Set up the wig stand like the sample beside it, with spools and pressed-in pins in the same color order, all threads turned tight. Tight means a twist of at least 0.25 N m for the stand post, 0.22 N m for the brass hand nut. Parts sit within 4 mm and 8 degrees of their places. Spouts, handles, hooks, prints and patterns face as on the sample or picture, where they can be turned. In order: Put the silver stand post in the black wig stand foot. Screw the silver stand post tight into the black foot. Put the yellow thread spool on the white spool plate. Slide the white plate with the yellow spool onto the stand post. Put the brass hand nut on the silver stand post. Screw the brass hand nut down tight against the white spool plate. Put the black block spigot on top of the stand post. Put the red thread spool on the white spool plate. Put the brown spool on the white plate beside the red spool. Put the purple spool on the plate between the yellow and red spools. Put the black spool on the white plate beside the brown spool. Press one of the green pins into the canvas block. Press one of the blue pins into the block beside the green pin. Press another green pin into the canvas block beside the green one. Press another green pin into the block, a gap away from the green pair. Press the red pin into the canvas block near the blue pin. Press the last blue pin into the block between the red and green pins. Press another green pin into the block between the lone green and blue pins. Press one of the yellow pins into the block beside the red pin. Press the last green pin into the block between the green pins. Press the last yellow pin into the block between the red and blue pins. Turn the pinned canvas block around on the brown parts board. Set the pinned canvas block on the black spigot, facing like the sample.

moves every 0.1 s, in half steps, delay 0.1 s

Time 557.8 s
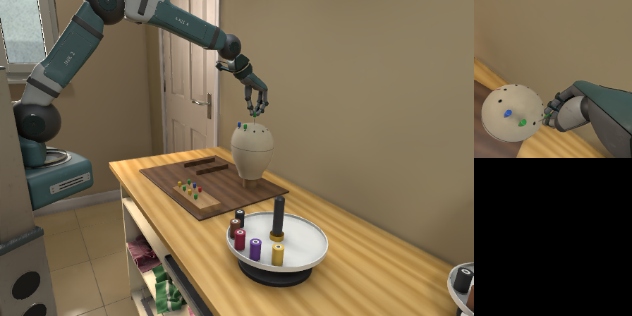C518 R520545526499600500589501546002t516539625i524556625m506556626e421470471

hold
hold
R500500500
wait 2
R500502500
R500508500
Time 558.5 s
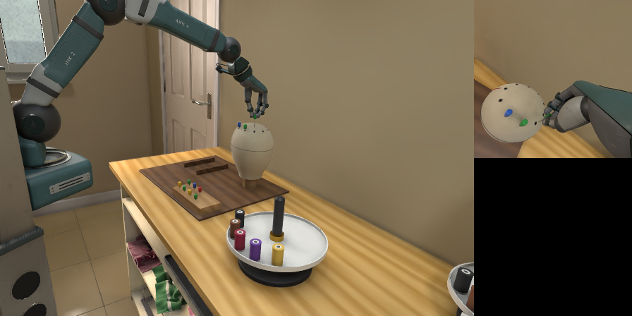C518 R520546526500600500589500546002t516539625i524556625m506556625e421470471

R502512501
R502512501
R501510498
R501510498
R500512500t499511497m500492496
